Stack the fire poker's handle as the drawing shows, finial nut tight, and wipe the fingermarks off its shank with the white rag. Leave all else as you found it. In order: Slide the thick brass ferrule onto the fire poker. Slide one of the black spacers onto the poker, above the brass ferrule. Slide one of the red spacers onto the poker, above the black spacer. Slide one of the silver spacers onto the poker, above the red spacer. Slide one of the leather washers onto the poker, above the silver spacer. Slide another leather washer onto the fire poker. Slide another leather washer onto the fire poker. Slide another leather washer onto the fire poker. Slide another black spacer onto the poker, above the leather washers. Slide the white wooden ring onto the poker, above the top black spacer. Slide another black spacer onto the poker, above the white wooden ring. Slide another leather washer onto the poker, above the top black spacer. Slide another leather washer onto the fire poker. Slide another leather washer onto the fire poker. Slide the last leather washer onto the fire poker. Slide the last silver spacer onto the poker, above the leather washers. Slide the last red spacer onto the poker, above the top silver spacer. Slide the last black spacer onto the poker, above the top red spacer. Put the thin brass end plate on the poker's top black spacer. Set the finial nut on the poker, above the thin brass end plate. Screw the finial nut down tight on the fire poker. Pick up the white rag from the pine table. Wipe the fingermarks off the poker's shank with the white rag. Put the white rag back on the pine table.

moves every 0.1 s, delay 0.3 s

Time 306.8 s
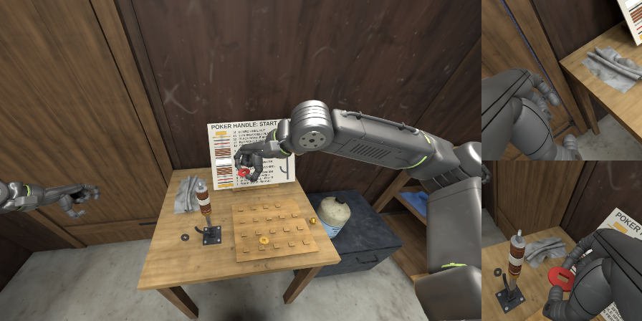C539 R500570326469593482444498583012t515522590i515556591m505538553r491535548l482535543e601549301 L385604326534594498494500400025t513487591i514435592m505464562r492467556l482467550e370557230

R467519503501524501500e458470516
R475527501501522500500e462473512
R481529500501518500500e466478509
R484526499501513500500e469482507
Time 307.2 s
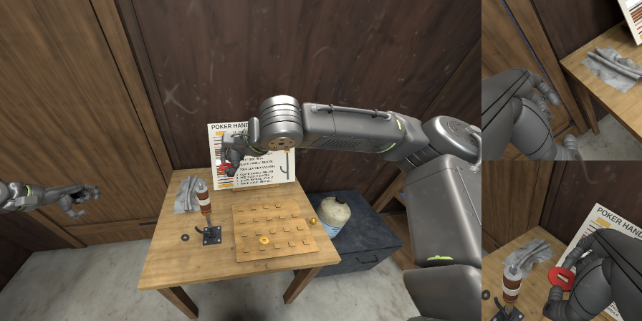C539 R488569328465593490469498595012t515522590i515556591m505538553r491535548l482535543e588541309 L385604326534594498494500400025t513487591i514435592m505464562r492467556l482467550e370557229

R487518498501508500500e475485504
R490511498e481487502
R494504498500502500500
hold
